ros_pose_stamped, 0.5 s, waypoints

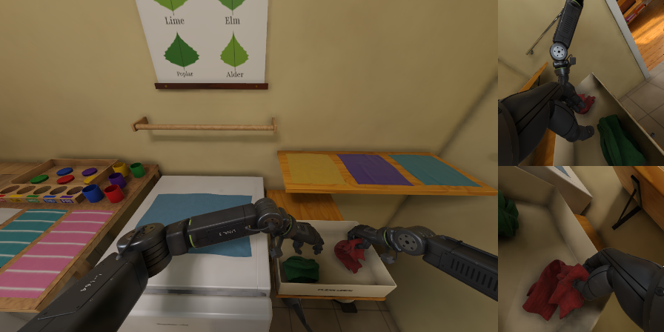R 480 -393 74, 2 1 -100, 90 44 3, 3, tips 15 36 102, 17 52 106, 5 50 106, -11 43 102, -23 45 92. L 412 -181 161, 0 -21 -98, 0 98 -21, 34, tips 12 -16 104, 18 -63 105, 3 -63 106, -11 -63 102, -23 -65 92. Base. Head 0 34. Camera 140 -3 662, 82 0 -57, 0 -100 0
right_pose: {position: {x: 0.4797, y: -0.3926, z: 0.0743}, orientation: {x: 0.531, y: 0.848, z: 0.011, w: 0.008}}
right_gripper: {position: 0.0027}
right_thumb: {thumb_x: 0.0147, thumb_y: 0.0359, thumb_z: 0.1018}
right_index: {index_x: 0.0172, index_y: 0.0523, index_z: 0.1058}
right_middle: {middle_x: 0.0048, middle_y: 0.0502, middle_z: 0.1055}
right_ring: {ring_x: -0.0109, ring_y: 0.0432, ring_z: 0.1024}
right_little: {little_x: -0.0235, little_y: 0.0450, little_z: 0.0920}
left_pose: {position: {x: 0.4116, y: -0.1813, z: 0.1610}, orientation: {x: -0.001, y: -0.995, z: 0.105, w: 0.000}}
left_gripper: {position: 0.0339}
left_thumb: {thumb_x: 0.0120, thumb_y: -0.0162, thumb_z: 0.1044}
left_index: {index_x: 0.0180, index_y: -0.0627, index_z: 0.1055}
left_middle: {middle_x: 0.0034, middle_y: -0.0627, middle_z: 0.1057}
left_ring: {ring_x: -0.0108, ring_y: -0.0631, ring_z: 0.1023}
left_little: {little_x: -0.0230, little_y: -0.0649, little_z: 0.0920}
base: {forward: 0.0000, left: 0.0000, turn_left: 0.000}
head: {pan: -0.001, tilt: 0.600}

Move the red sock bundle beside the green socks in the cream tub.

right_pose: {position: {x: 0.4876, y: -0.3855, z: 0.0971}, orientation: {x: 0.516, y: 0.857, z: 0.019, w: 0.013}}
right_gripper: {position: 0.0000}
right_thumb: {thumb_x: 0.0183, thumb_y: 0.0669, thumb_z: 0.0816}
right_index: {index_x: 0.0168, index_y: 0.0274, index_z: 0.0944}
right_middle: {middle_x: 0.0044, middle_y: 0.0372, middle_z: 0.0994}
right_ring: {ring_x: -0.0109, ring_y: 0.0437, ring_z: 0.1023}
right_little: {little_x: -0.0234, little_y: 0.0450, little_z: 0.0920}
left_gripper: {position: 0.0338}
left_thumb: {thumb_x: 0.0121, thumb_y: -0.0165, thumb_z: 0.1044}
left_index: {index_x: 0.0179, index_y: -0.0625, index_z: 0.1054}
left_middle: {middle_x: 0.0034, middle_y: -0.0622, middle_z: 0.1056}
left_ring: {ring_x: -0.0108, ring_y: -0.0626, ring_z: 0.1023}
left_little: {little_x: -0.0230, little_y: -0.0647, little_z: 0.0920}
base: {forward: 0.0000, left: 0.0001, turn_left: 0.000}
